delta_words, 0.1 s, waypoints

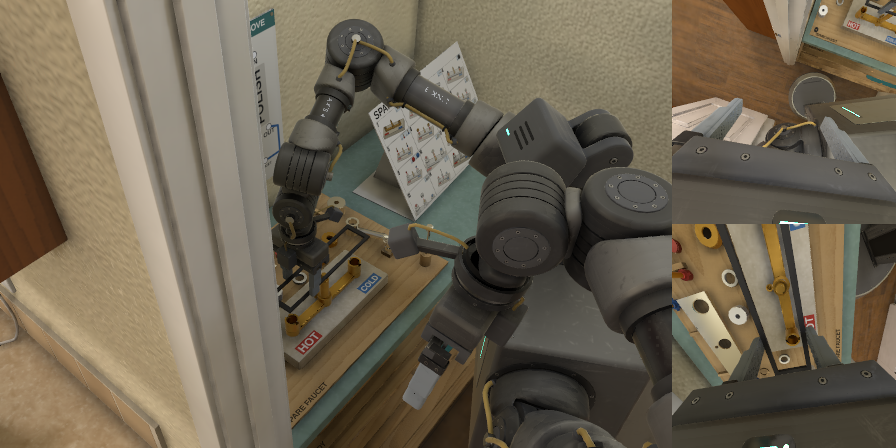R -74 974 855, 0 100 0, 78 0 -63, 59. L 109 575 400, -21 98 2, 55 10 83, 110. Base. Camera 1129, 0 69 72, 100 0 0

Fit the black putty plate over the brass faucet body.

R right 1 down 28 near 2 tipaway 0 close 8 L right 1 tipaway 0 B500500500
